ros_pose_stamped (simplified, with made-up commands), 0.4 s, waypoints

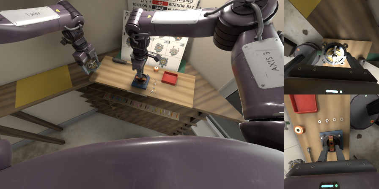R 551 -35 99, 0 0 -100, -91 41 0, 26. L 626 251 107, 0 0 -100, 91 -41 0, 98. Base. Camera 125 -5 590, 50 -5 -86, -9 -100 0
right_pose: {position: {x: 0.5505, y: -0.0350, z: 0.0987}, orientation: {x: 0.542, y: -0.841, z: -0.001, w: 0.000}}
right_gripper: {position: 0.0260}
left_pose: {position: {x: 0.6260, y: 0.2507, z: 0.1066}, orientation: {x: -0.839, y: -0.544, z: 0.001, w: 0.001}}
left_gripper: {position: 0.0980}
base: {forward: 0.0000, left: 0.0000, turn_left: 0.000}

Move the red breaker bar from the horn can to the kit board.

right_pose: {position: {x: 0.5497, y: -0.0367, z: 0.0980}, orientation: {x: 0.542, y: -0.841, z: -0.001, w: 0.000}}
right_gripper: {position: 0.0266}
left_pose: {position: {x: 0.6253, y: 0.2473, z: 0.1073}, orientation: {x: -0.839, y: -0.544, z: 0.001, w: 0.000}}
left_gripper: {position: 0.0932}
